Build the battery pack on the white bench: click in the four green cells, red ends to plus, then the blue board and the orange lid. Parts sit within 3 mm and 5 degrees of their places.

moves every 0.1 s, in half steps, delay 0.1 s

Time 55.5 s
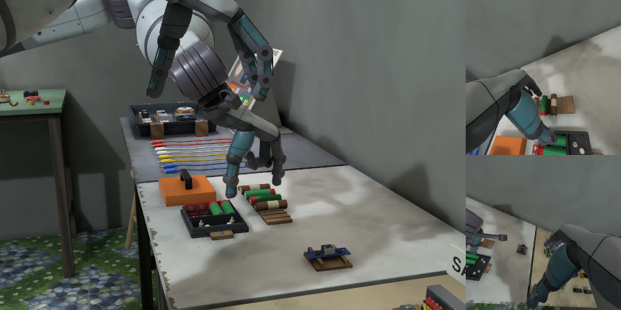C516 R491526434500600500600500498119t521486652i530630654m506630655e393525361 L511583501499600501417500444064t521500653i521384655m508446593e439496581

L525516533496556498500e483512581
L515526519496530500500
L506522506498512500500
hold
hold
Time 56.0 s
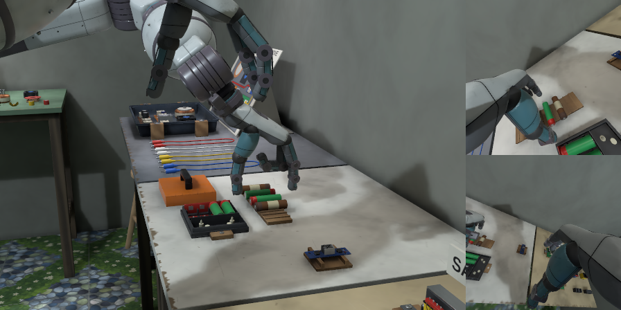C516 R491526434500600500600500497119t521486652i530630654m506630655e392525361 L516586507500600500403500476064t521500653i521384655m508446593e436498598

hold
hold
hold
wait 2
L502510502t500497500i500504500
L502518502t500493500i500507500
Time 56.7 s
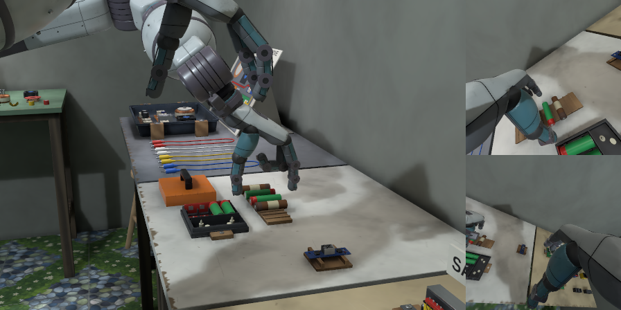C516 R491526434500600500600500497119t521486652i530630654m506630655e393525361 L516586507500600500403500476064t521500653i521384655m508446593e436498598

L502522502t500490500i500510500
L502518500t500489500i500510500
L500512500t500489500i500510500
L500506500t500490500i500510500
L500502500t500490500i500510500
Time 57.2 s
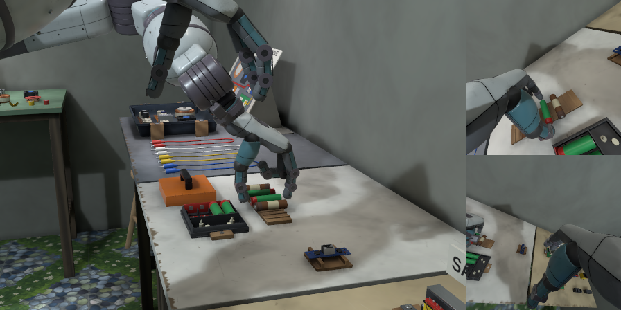C516 R491526434500600500600500497119t521486652i530630654m506630655e393525361 L517590507500600500403500476044t522487653i521398655m508446593e437501598

Lt500502500i500501500
Lt500498500i501504500m500500499
Lt500493499i501509499m500501496
L500498500t500489499i501511499
L500482500m500500496
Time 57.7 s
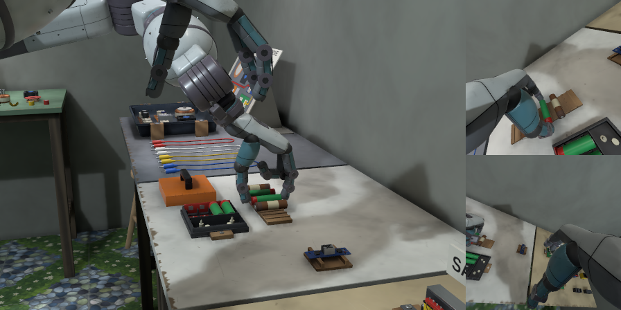C516 R491526434500600500600500497119t521486652i530630654m506630655e393525361 L517591507500600500403500476039t521484653i522402655m508446591e437501598

L496466498500506500500t501487499i502513499m500500496
L480456489500532500500m500500496e483476533
L459458478498560500500m500500496e476478553
L447472472498578500500e475488561
L443486468498586500500m500500496e476500559
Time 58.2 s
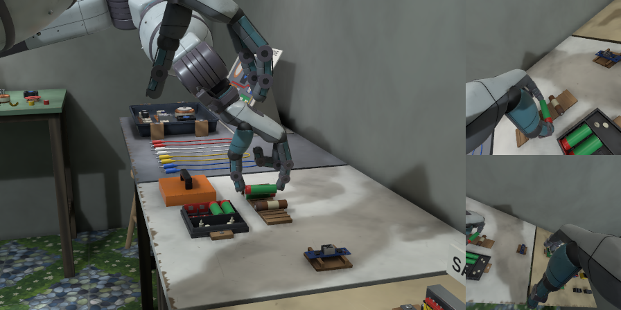C516 R491526434500600500600500497119t521486652i530630654m506630655e393525361 L513583505500600500400500496038t521483653i522403655m509446585e434497603

L441500468498588500500e482514551
L443500468498586500500m500499497e486518543
L447500470498582500500e489508528
L451500472496576500500e495518520
L453500474496572502500m500499498e501536516
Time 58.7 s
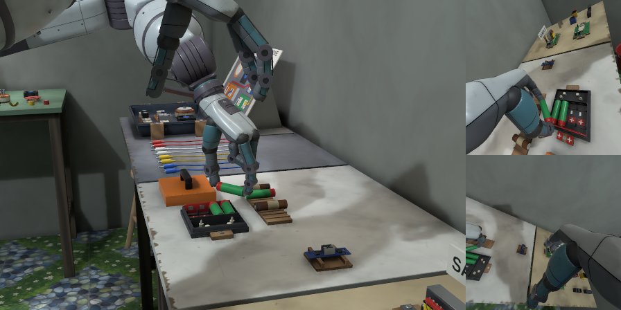C516 R491526434500600500600500497119t521486652i530630654m506630655e393525361 L498582497501600501424500565039t521484653i522403655m509445580e430498614

L455502474498572502500e508556510
L459504476498566502500e512564501
L469516481498548502500e512554495
L482524491500528502500e508538496
L492518494500512502500
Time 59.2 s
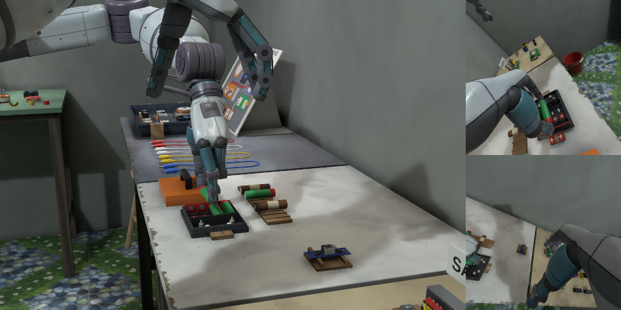C516 R491526434500600500600500497119t521486652i530630654m506630655e393525361 L487583491500600500471500596039t521484653i522403655m509445578e431509616

hold
hold
hold
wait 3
L500504502
L502508502500498500500
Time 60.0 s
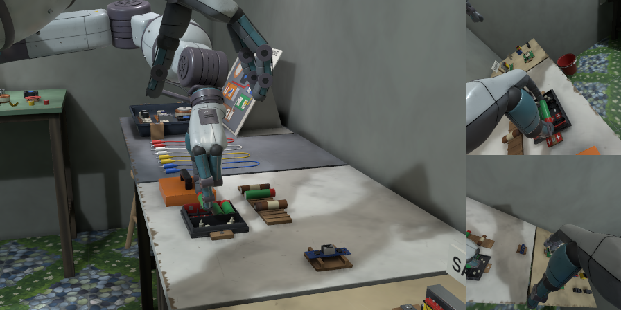C516 R491526434500600500600500497119t521486652i530630654m506630655e392525361 L486585490500600500476500597039t521484653i522403655m509445578e432512615

L502516502
L502518502
L500514502
hold
hold
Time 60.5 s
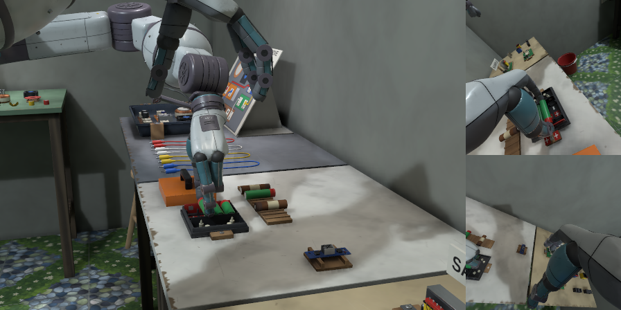C516 R491526434500600500600500497119t521486652i530630654m506630655e392525361 L487589490500600500475500597039t521484653i522403655m509445578e432514615

hold
L500502500t501493500i500506500
Lt500501500i500501500
Li500499500
hold
Lt500501500i500499500
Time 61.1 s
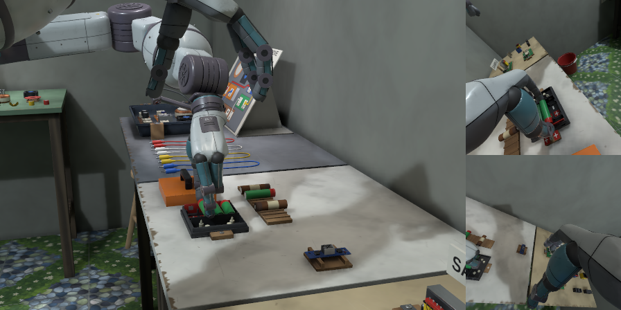C516 R491526434500600500600500497119t521486652i530630654m506630655e392525361 L487589490500600500475500597042t521485653i522402655m509445578e432514615

L500498500
L500486500t500505500i500495500m500500501
L498474504t500506500i500491500m500501507
L493472524t500504500i500493500m500502509
L488480547i500497500m500502509e478488541
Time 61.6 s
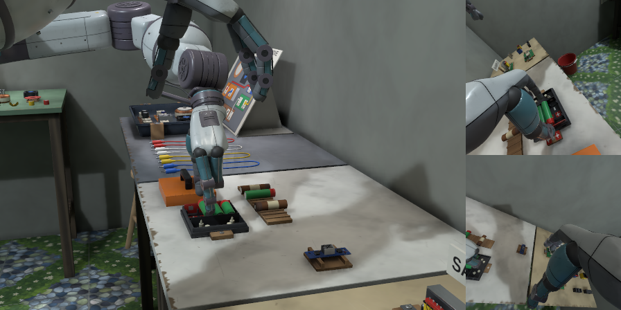C516 R491526434500600500600500497119t521486652i530630654m506630655e392525361 L487585491500600500475500597050t521490653i522394655m509446583e432513616

L487494561i500501500m500500507e472494551
L488506557m500499505e474504547
L492520536m500499503e483510531
L497528514
L500532500m500500501
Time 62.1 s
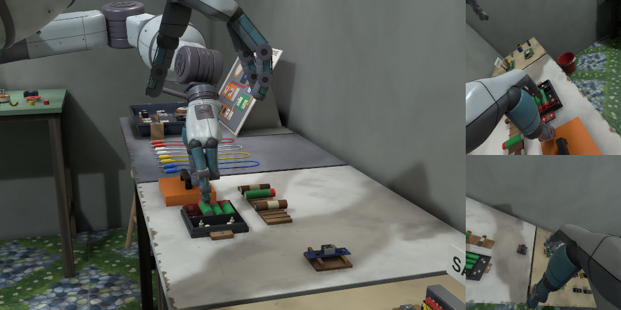C516 R491526435500600500600500497119t521486652i530630654m506630655e393525361 L484586503500600500475500597051t522491653i522394655m509446592e426513626

L500532500
L502530502i499499500
hold
L502524502
Li500499500
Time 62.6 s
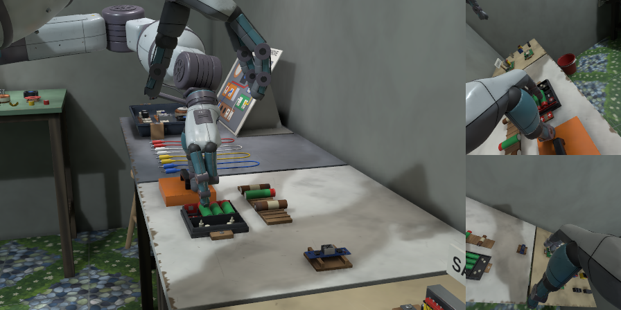C516 R491526434500600500600500497119t521486652i530630654m506630655e393525361 L483588503501600497476503597050t522491653i522394655m508446593e426515627

hold
L502530500i500498500
L502534500t500499500
L502536502
Li499497500
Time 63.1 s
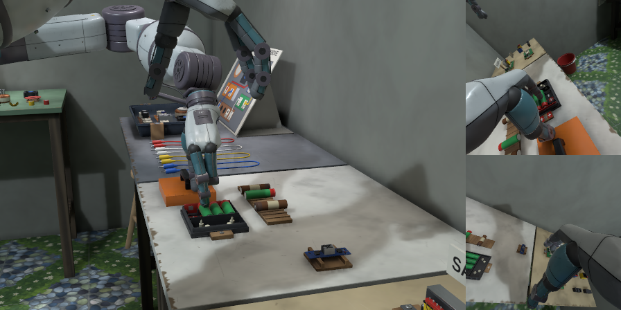C516 R490526434500600500600500497119t521486652i530630654m506630655e393525361 L483588502501600498476502597050t521491653i521395654m508446593e426515627

Lt500499500
hold
hold
hold
L504516502i500496500
L506498504504504500500t500503500i500491500
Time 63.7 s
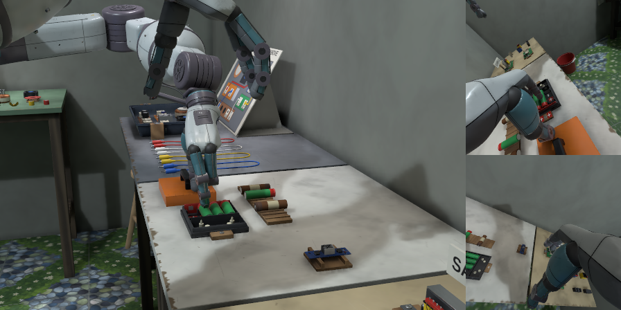C516 R490526434500600500600500497119t521486652i530630654m506630655e393525361 L483588502500600499476501597050t521491653i521395654m508446593e426515627

L522476507504526500500t500508500i500487500e508530492
L539456514502550500500t500509500i500486499
L549462520500570500500i500497500
L553482522500578500500i500502500
L557500522502584502500e546534406
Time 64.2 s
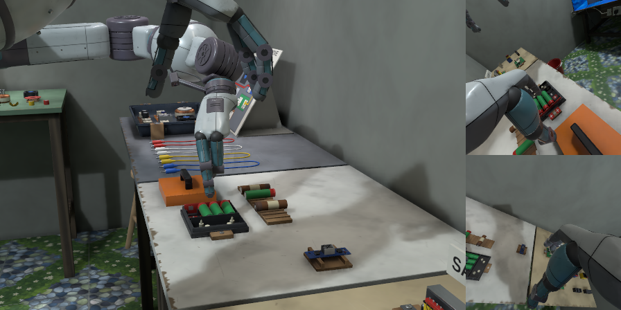C516 R491526434500600500600500497119t521486652i530630654m506630655e393525361 L490582505501600500506500600065t521499653i521380654m508446593e429523623

L559502522502588502500i500502500e549518386
L559500522502592500500e549506370
L559502522502592500500e544490354
L559502522504590500500e537480342
L557502522504586500500e527482339
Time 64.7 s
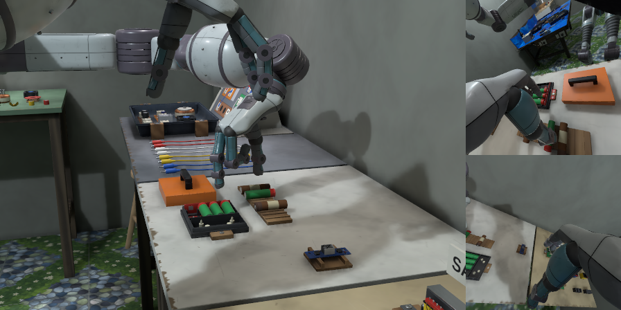C516 R491526434500600500600500497119t521486652i530630654m506630655e393525361 L504582512500600498574501567065t521500653i521384654m508446593e440528595

L543510516504566500500
L524518509504540498500
L510520506504518498500
L504510504504508498500
hold
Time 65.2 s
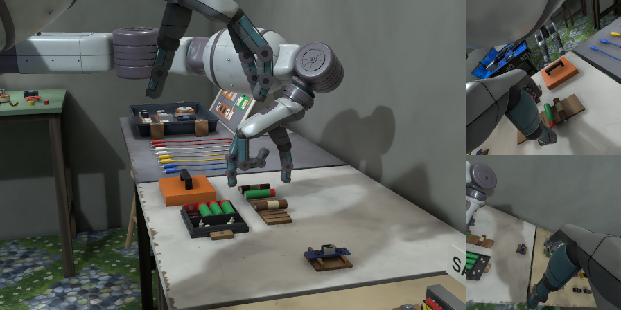C516 R491526434500600500600500497119t521486652i530630654m506630655e393525361 L513585515499600498597501525064t521500653i521384654m508446593e444527569

hold
hold
hold
hold
L500512498t500497500i500504500
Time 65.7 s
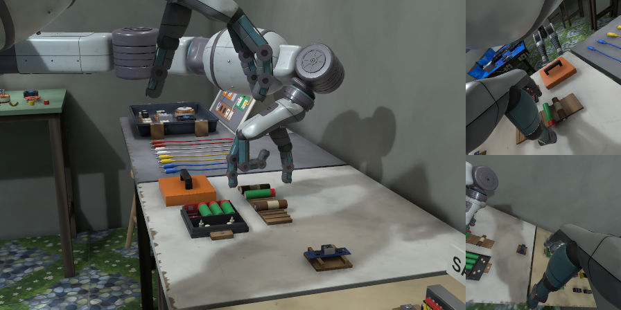C516 R491526434500600500600500497119t521486652i530630654m506630655e393525361 L513585515500600500597500524064t521500653i521384654m508446593e444527568

L500522496t500494500i500507500
L500526496t500491500i500510500
L502520498t500489500i500510500
L500514500t500489500i500511500
L500508500t500489500i500511500
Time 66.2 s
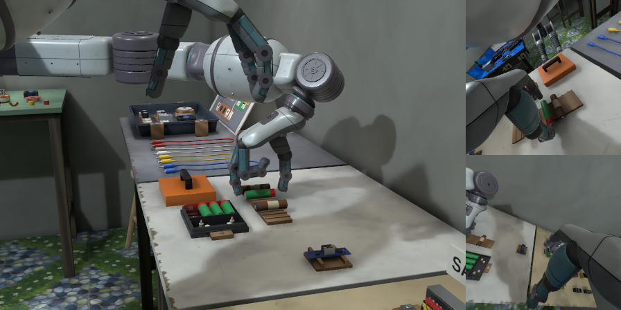C516 R491526434500600500600500497119t521486652i530630654m506630655e393525361 L514589515500600500597500524047t521489653i521397654m508446593e444529567

Lt500490500i500506500
Lt500502500i500501500
Lt501498500i501505500m500500499
Lt501493499i502510499m500501496
L500498500t501489499i502512499
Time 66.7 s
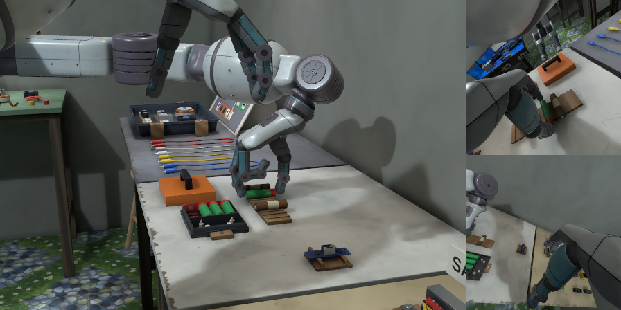C516 R491526434500600500600500497119t521486652i530630654m506630655e393525361 L514590515500600500597500524040t521485653i521402654m509446592e444530567

L500484500i501510499m500500496
L496466496500494500500t500487499i501512499m500500496
L479458483500468500500m500500496e496476558
L459462466500440500500m500500496e490482605
L442476456500422500500e482492633
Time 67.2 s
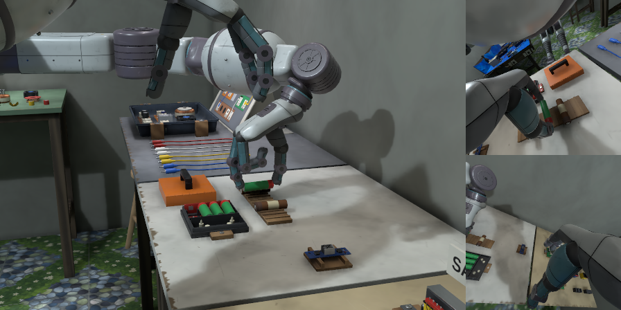C516 R491526434500600501600500497119t521486652i530630654m506630655e393525361 L511584512500600501593499537038t521484653i522404654m509446585e444527571

L436486451498414500500m500500496e474500637
L436496451496410502500e468500631
L436496449494410502500e465492618
L436498449494412500500t501488499m500499498e462482606
L436496451494414500500e464468590
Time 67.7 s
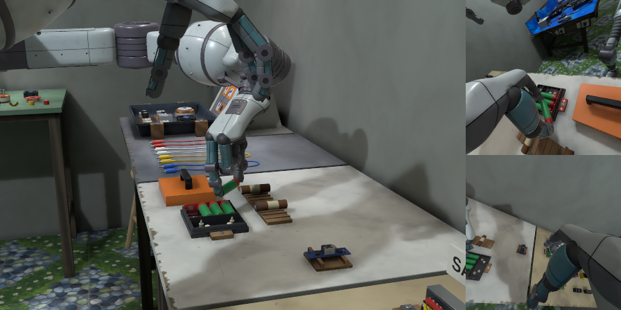C516 R491526434500600500600500497119t521486652i530630654m506630655e393525361 L496582500500600502542498591038t521484653i522403654m509446581e438525602

L440498455494422500500e469456567
L448498458494430500500m500499499e476442543
L457506466496442500500e483440523
L471518477498462500500e490458508
L483522487498480500500
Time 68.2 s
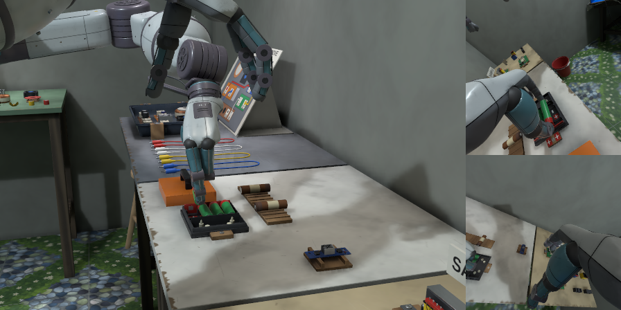C516 R491526434500600500600500497119t521486652i530630654m506630655e393525361 L483583490500600501482499598039t521484653i522404654m509445579e432512616

L494516496498492500500
hold
hold
hold
hold
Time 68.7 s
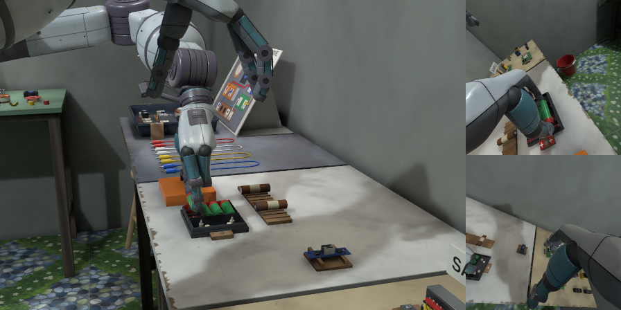C516 R491526434500600500600500497119t521486652i530630654m506630655e392525361 L481585489500600500476500597039t521484653i522404654m509445579e431509616

hold
hold
L502504500
L504508498
L502514498500498500500
L500516498
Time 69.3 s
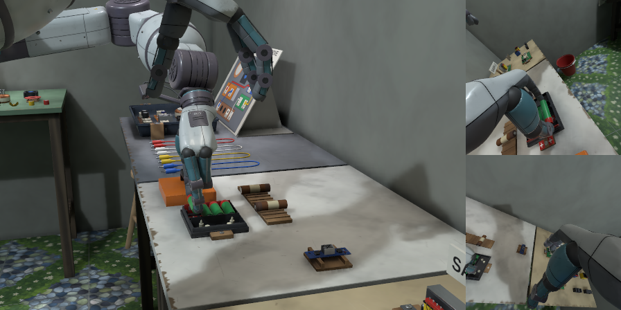C516 R491526434500600500600500497119t521486652i530630654m506630655e392525361 L482586489500600500476500597039t521484653i522404654m509445579e431510616

L500512500
hold
hold
Lt502487499
Lt502490499i501509499
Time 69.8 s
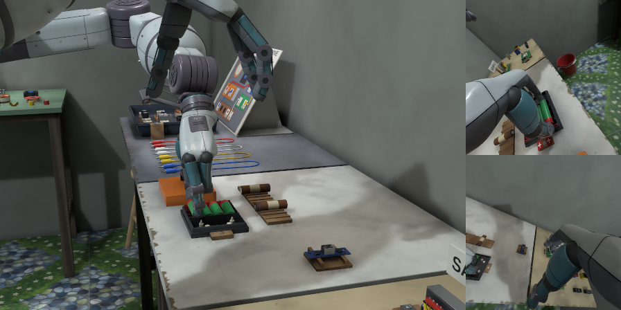C516 R491526434500600500600500497119t521486652i530630654m506630655e392525361 L482588489500600500475500597040t521484653i522404654m509445579e432511616

L500500500t500497500i500503500
L500502500t499500500i500499500
Lt499501500
Li500499500
Lt500501500
